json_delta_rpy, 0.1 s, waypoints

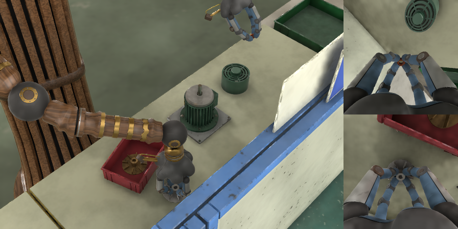R 609 298 28, 0 0 -100, -23 97 0, 22, tips 0 -21 179, 20 0 179, 0 21 179, -21 0 179. L 242 781 241, 52 30 -80, -64 -48 -60, 16, tips 0 18 178, 16 0 178, 0 -18 179, -19 0 178. Camera 1394 -24 1356, -61 25 -75, 40 91 -3

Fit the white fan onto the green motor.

{"right": {"position": {"x": -0.1, "y": -0.6, "z": 0.7}, "grip": 0.03, "thumb": {"thumb_x": 0.0, "thumb_y": 19.0, "thumb_z": -11.0}, "index": {"index_x": -26.0, "index_y": 0.0, "index_z": -17.0}, "middle": {"middle_x": 0.0, "middle_y": -28.0, "middle_z": -18.0}, "ring": {"ring_x": 28.0, "ring_y": 0.0, "ring_z": -18.0}}, "left": {"position": {"x": 0.3, "y": 0.3, "z": -0.1}, "rotation": {"roll": 0.1, "pitch": 0.5, "yaw": -0.4}, "grip": 0.01, "thumb": {"thumb_x": -1.0, "thumb_y": -25.8, "thumb_z": -17.0}, "index": {"index_x": -35.1, "index_y": 0.9, "index_z": -25.0}, "middle": {"middle_x": -1.2, "middle_y": 38.1, "middle_z": -27.0}, "ring": {"ring_x": 36.9, "ring_y": -0.7, "ring_z": -26.9}}}
